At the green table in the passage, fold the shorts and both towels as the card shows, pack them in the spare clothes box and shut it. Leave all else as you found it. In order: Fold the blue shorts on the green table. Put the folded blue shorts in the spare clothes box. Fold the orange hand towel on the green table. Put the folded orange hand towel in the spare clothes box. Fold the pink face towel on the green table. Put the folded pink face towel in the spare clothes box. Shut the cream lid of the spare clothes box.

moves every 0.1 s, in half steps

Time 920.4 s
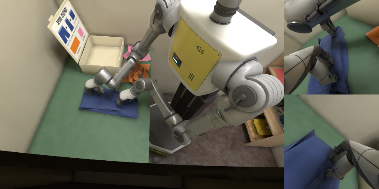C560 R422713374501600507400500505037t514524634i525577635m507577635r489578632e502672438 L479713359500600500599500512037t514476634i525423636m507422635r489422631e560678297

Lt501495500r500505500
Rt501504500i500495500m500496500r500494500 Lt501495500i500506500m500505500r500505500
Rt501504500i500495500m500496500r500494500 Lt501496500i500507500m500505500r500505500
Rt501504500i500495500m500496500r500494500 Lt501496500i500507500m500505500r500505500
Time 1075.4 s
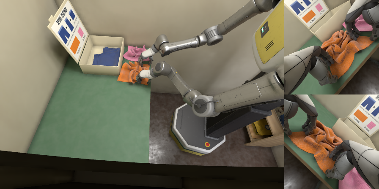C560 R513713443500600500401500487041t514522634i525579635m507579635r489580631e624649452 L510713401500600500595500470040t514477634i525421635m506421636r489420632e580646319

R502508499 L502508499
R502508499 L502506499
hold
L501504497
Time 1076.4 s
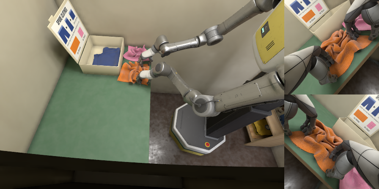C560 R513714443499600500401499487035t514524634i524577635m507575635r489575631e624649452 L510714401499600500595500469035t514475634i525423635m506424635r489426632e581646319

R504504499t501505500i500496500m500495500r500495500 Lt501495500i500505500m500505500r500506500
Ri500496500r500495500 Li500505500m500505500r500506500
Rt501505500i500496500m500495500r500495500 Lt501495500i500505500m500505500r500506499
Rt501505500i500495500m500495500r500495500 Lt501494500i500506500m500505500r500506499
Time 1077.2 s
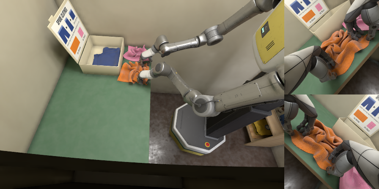C560 R513714442499600500401499487020t515532635i525569636m507566636r489563631e624649452 L510714401499600500595501469019t515469635i525433636m506435636r489439631e581646319

Rt501506500i500493500m500495500r500495500 Lt501492499i500508499m500506499
Rt501506500i500493500m500494500r500495500 Lt501492499i500509499m500506499r500505500
Rt501507499i500492499m500494499r500495500 Lt501492499i500508499m500506500r500506500
Rt501507500i500491499m500494500r500495500 L502504499i500507499
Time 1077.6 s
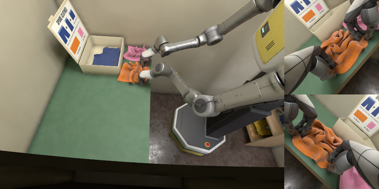C560 R513714442499600500401499487009t516537635i525564636m507561636r489558631e624649452 L510714401500600500595500469007t516464635i525440636m507441635r489445632e581646319

Rt501507500i500491499m500494500r500495500 Lt501493499i499507499m500505500r500504500
Rm500494500r500495500 Lt500498499i499506499m500506499
Rt501507499i499492499m500493499 Li499506499m500507499
Rt501510497m499495498 Lt501490497m500503498
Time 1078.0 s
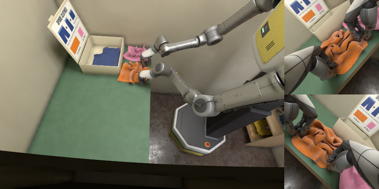C560 R513714442499600500401499487003t516539636i526557637m507558637r489552631e624649452 L510714401499600500595500469003t516464635i525446636m507445636r489449632e580646320

Rt503524492i497487495m499492496 Lt503477493i498510496m499505497
Rt505536485i495481492m499488494 Lt504466486i496515492m499508495
Rt505539482i495480491m499488494 Lt505463484i495517491m499510495
Rt505538482 Lt504465484
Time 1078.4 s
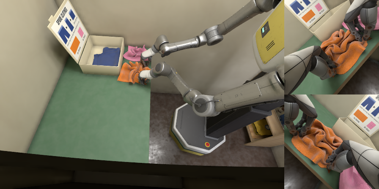C560 R513714443499600500401499487000t517540636i528554636m507557637r489552631e624649452 L511714401500600500595500469000t517460634i525445636m507444636r489449632e581646320

R502500499t505539482m498486494 L501498497t504466484
R501488502501500502500t505538482i494480491 L499486496501498502500t504466484
R499476503499502504500t505538483 L498474492501496504500t504466484i493517492
R498466501499502504500t505537482 L500464492502496506500t504466484
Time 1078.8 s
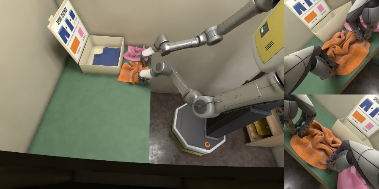C560 R512711443498600500401498488000t517542636i525555636m505555637r489552631e625650452 L510711400498600500596502471000t517459634i527446635m507444636r489449632e581646318

R500460500500502506500t505537482 L500462492502496506500t504466484
R498460501498502507500t505537482m501489493 L497462490502496506500t504466484m499511494e493498485
R496460501499502509500t505537482 L497460490502496508500t504466484e493498485
R494460500499504509500t505537482 L496460493502496508500t504466484e498498488
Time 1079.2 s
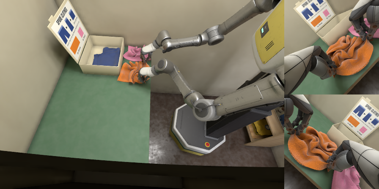C560 R511702443492600499401492489000t517542635i526556636m506555636r489552631e627650454 L509702399493600502596508474000t517459634i527445636m508444636r489449632e581646314

R495462497500504508500t505537482 L495462491502496508500t504466484e499500490
R495464497500502508500t505537482 L497464490503496510500t504466484i494518491e499500490
R496466499499502509500t505537482 L497466490502494508500t504466484
R496468499498502507500t505537482 L496468493502496508500t504467484
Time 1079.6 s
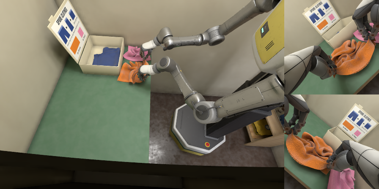C560 R510695443486599499401486492000t517542635i526556636m506555636r489552631e628651454 L507695397487599504597514478000t517459634i525445636m508444636r489449632e581647312

R497478499499502504500t505537482 L498478494t504467484i495519491
Rt505537482 L501490496499498503500t504467484
Rt505537482 Lt504467484
R502498499t505537482 L502500499500500500500t504467484
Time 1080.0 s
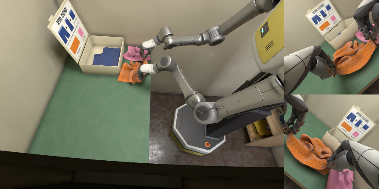C560 R509693443485599499401485492000t517542635i526556636m506555636r489552631e629651453 L507693396485599503596516479000t517459634i525444636m508444636r489449632e581647311

Rt505537482 Lt504467484
Rt505537482 Lt504467484
Rt505537482 Lt504467484
Rt505537482 Lt504467484
Rt505537482 Lt504467484
R500490500501500502500t505537482 L499490498t504467484
R496474499t505537482 L495472497t504467484
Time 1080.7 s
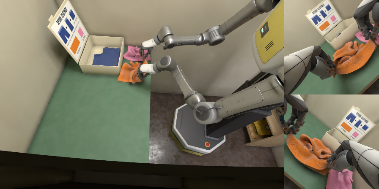C560 R509691443484599499402484492000t517542635i526556636m506555636r489552631e629651453 L506692396485599503596515478000t517459634i525444636m508444636r489449632e581647311

R491460499t505537482 L493458498501498502500t504467484
R489452497t505537482 L491452497t504467484
R491450499500502500500t505537482 L488450495t504467484
R489446499501502502500t505537482 L488448495501498502500t504467484e477486499
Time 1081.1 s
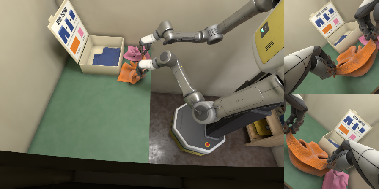C560 R506681443484599499402484493000t517542635i526556636m506555636r489552631e626649455 L504681396484599504596516480000t517459634i525444636m508444636r489449632e579645311

R489446497t505537482 L488446495t504467484
R489444497t505537482 L488444495500498500500t504467484
R487440498499502503500t505537482 L488442495500498500500t504467484
R485440498t505537482 L486440496499498503500t504467484
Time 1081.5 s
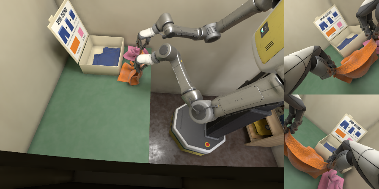C560 R503669443482598499402482494000t517542635i526556636m506555636r489552631e621647456 L501669395483599504597517481000t517459634i525444636m508444636r489449632e574642311

R486440496t505537482 L486438496499498503500t504467484
R486436496501502502500t505537482 L486438494501496502500t504467484e472478505
R486434496t505537482 L485436492t504467484
R484434497t505537482 L485434492501498502500t504467484
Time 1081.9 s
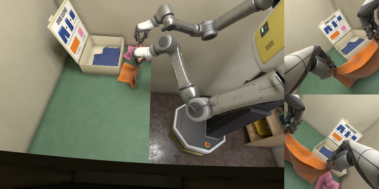C560 R499656442481598499402481495000t517542635i526556636m506555636r489552631e615643457 L497656394482598504597519483000t517459634i525444636m508444636r489449632e569638312

R484434497501502502500t505537482 L485434492t504467484
R484434497499502504500t505537482 L486434494499498504500t504467484
R484434495500500506500t505537482 L485434492500498506500t504467484
R486434494t505537482 L485432492502500506500t504467484e469474501
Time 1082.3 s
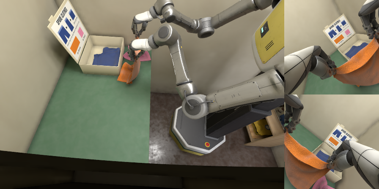C560 R495641442478598499402478496000t517542635i526556636m506555636r489552631e608639458 L493642393479598504596522484000t517459634i525444636m508444636r489449632e564634313

R485432492500500506500t505537482 L483434493502500506500t504467484
R484432490500500506500t505537482 L482434491500500506500t504467484
R484436490500500506500t505537482 L484434490500500506500t504467484
R484436488500500506500t505537482 L486436490t504467484
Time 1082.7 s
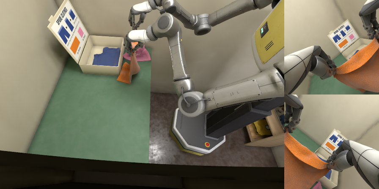C560 R491627440474597499403474496000t517542635i526556636m506555636r489552631e601634458 L489627391475597504595526484000t517458634i525444636m508444636r489449632e558629314

R486436488500500506500t505537482 L486436490501500504500t504467484
R488438487t505537482 L486440490500500506500t504467484
R488440487499500504500t505537482 L486440490500500506500t504467484e474470498
R488442487500500506500t505537482 L488442487502500506500t504467484e474468496
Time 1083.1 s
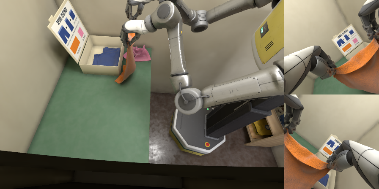C560 R487614437471596499404471496000t517542635i526556636m506555637r489552631e593628457 L485614389471596505594529484000t517458634i525444636m508444636r489449632e553623314

R488444487t505537482 L489444485t504467484
R490446487501500504500t505537482 L491446486501500504500t504467484
R491448484499500504500t505537482 L491448486501500504500t504467484
R491452484499500504500t505537482 L491452484499500504500t504467484
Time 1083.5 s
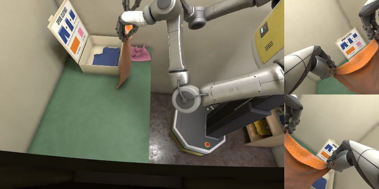C560 R485604435468595499405468496000t517542635i526556636m506555637r489552631e587623456 L482605386469595506594532484000t517458634i525444636m508444636r489449632e548617313

R493454483501500504500t505537482 L491454484499500504500t504467484
R493456485501500504500t505537482 L493456483501500504500t504467484
R494466487t505537482 L496464487t504467484
R498482494t505537482 L498482494t504467484
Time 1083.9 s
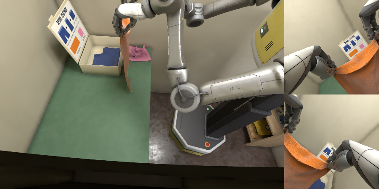C560 R482595431466594499406466496000t517542635i526556636m506555637r489552631e582618454 L480595383467594506593534484000t517458634i525444636m508444636r489449632e545613313

Rt505537482 Lt504467484
Rt505537482 Lt504467484
Rt505537482 L504498501t504467484
Rt505537482 Lt504467484
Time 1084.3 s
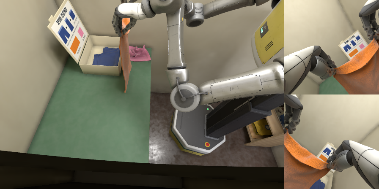C560 R482595432466594499406466496000t517542635i526556636m506555637r489552631e582617454 L480595383467594506593534484000t517458634i525444636m508444636r489449632e545613313

R504498499t505537482 Lt504467484
Rt505537482 Lt504467484
Rt505537482 Lt504467484
Rt505537482 Lt504467484
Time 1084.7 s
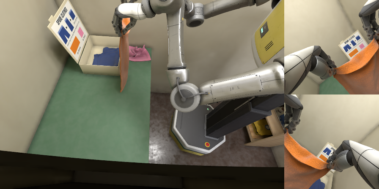C560 R482595432466594499406466496000t517542635i526556636m506555637r489552631e582617454 L480595383467594506593534484000t517458634i525444636m508444636r489449632e545613313

Rt505537482 Lt504467484
Rt505537482 Lt504467484
Rt505537482 Lt504467484
Rt505537482 Lt504467484
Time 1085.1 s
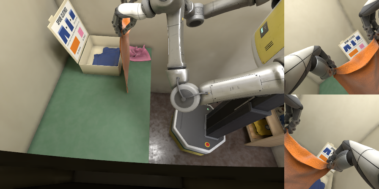C560 R482595432466594499406466496000t517542635i526556636m506555637r489552631e582617454 L480595383467594506593534484000t517458634i525444636m508444636r489449632e545613313

Rt505537482 Lt504467484
Rt505537482 Lt504467484
Rt505537482 Lt504467484
Rt505537482 Lt504467484
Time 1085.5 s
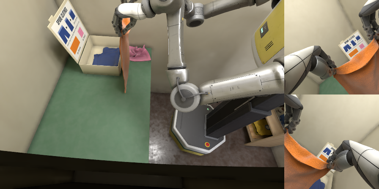C560 R482595432466594499406466496000t517542635i526556636m506555637r489552631e582617454 L480595383467594506593534484000t517458634i525444636m508444636r489449632e545613313

Rt505537482 Lt504467484
Rt505537482 Lt504467484
Rt505537482 Lt504467484
Rt505537482 Lt504467484
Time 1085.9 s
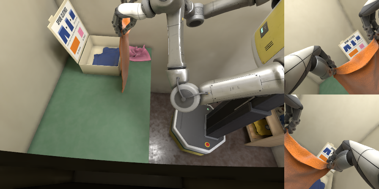C560 R482595432466594499406466496000t517542635i526556636m506555637r489552631e582617454 L480595383467594506593534484000t517458634i525444636m508444636r489449632e545613313

Rt505537482 Lt504467484
Rt505537482 Lt504467484
Rt505537482 Lt504467484
Rt505537482 Lt504467484
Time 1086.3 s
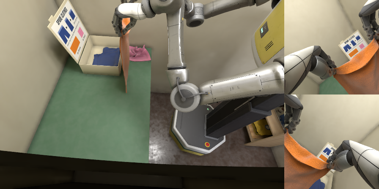C560 R482595432466594499406466496000t517542635i526556636m506555637r489552631e582617454 L480595383467594506593534484000t517458634i525444636m508444636r489449632e545613313

Rt505537482 Lt504467484
Rt505537482 Lt504467484
Rt505537482 Lt504467484
Rt505537482 Lt504467484
